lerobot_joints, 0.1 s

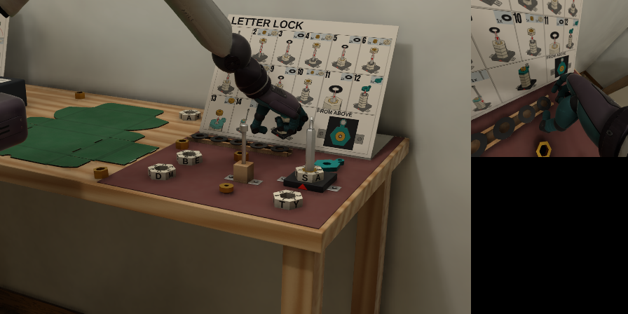R joints 49 54 9 85 24 1 -7, 562 -405 46, 26 17 -95, 53 -85 0, 28, tips 16 17 107, 16 76 108, 6 44 74, -10 40 66, -21 39 60. Torso joints 745. Base. Camera -751 -866 465, 87 37 -32, 39 -92 1
{"j1.pos": 49.2, "j2.pos": 54.4, "j3.pos": 8.8, "j4.pos": 85.1, "j5.pos": 24.5, "j6.pos": 0.9, "j7.pos": -7.0, "grip.pos": 29, "thumb_x.pos": 16.1, "thumb_y.pos": 16.8, "thumb_z.pos": 106.7, "index_x.pos": 16.2, "index_y.pos": 76.4, "index_z.pos": 107.8, "middle_x.pos": 6.2, "middle_y.pos": 43.6, "middle_z.pos": 74.3, "ring_x.pos": -9.5, "ring_y.pos": 40.4, "ring_z.pos": 65.6, "little_x.pos": -21.3, "little_y.pos": 38.9, "little_z.pos": 59.6, "t1.pos": 744.7, "forward.pos": 0.0, "left.pos": 0.0, "turn_left.pos": 0.0}

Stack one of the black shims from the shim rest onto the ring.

{"j1.pos": 47.3, "j2.pos": 55.5, "j3.pos": 7.3, "j4.pos": 85.0, "j5.pos": 25.3, "j6.pos": -0.7, "j7.pos": -5.9, "grip.pos": 29, "thumb_x.pos": 16.2, "thumb_y.pos": 16.7, "thumb_z.pos": 106.7, "index_x.pos": 16.1, "index_y.pos": 76.5, "index_z.pos": 107.8, "middle_x.pos": 6.3, "middle_y.pos": 43.7, "middle_z.pos": 73.8, "ring_x.pos": -9.6, "ring_y.pos": 40.5, "ring_z.pos": 65.2, "little_x.pos": -21.2, "little_y.pos": 38.9, "little_z.pos": 59.7, "t1.pos": 744.7, "forward.pos": 0.1, "left.pos": 0.2, "turn_left.pos": 0.0}
